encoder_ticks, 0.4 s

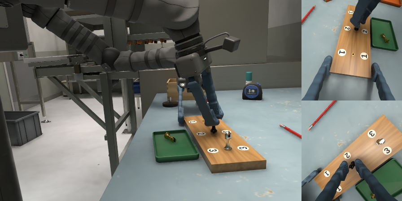R joints 80 -14 -102 28 -111 72 -146, 709 101 839, 26 13 -96, -14 -98 -17, 17. L joints 36 31 -25 69 -126 84 -87, 657 224 802, 29 -65 -71, -91 -41 0, 100. Camera 778 -446 1009, -37 90 -22, 93 37 -7
2959,1894,890,2368,780,2864,384,17,2461,2399,1761,2830,609,3009,1063,100

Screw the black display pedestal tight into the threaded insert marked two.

2939,1889,967,2353,694,2893,992,8,2463,2399,1760,2827,611,3011,1059,91
